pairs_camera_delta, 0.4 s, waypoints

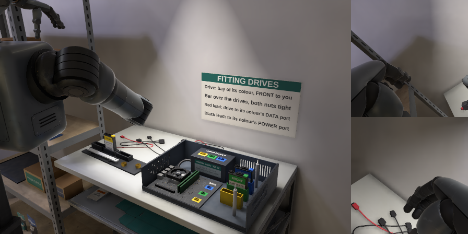R -269 -53 1361, 7 89 45, 53 -42 74, 38, tips 17 20 123, 26 74 124, 6 74 125, -15 74 121. L -499 -343 1134, 11 82 56, -47 54 -70, 96, tips 17 13 122, 29 -106 123, 6 -107 125, -18 -107 121. Base. Camera 636, -3 -94 -34

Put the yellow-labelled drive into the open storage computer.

R: position x=-65 y=-7 z=-18 rotation rx=-3.7 ry=+0.6 rz=+2.5 grip=+1 thumb thumb_x=+0 thumb_y=+0 thumb_z=+0 index index_x=+0 index_y=+0 index_z=+0 middle middle_x=+0 middle_y=+0 middle_z=+0 ring ring_x=+0 ring_y=+0 ring_z=+0 | L: position x=+0 y=+0 z=+0 | base forward=+0 left=+0 turn_left=+0.0
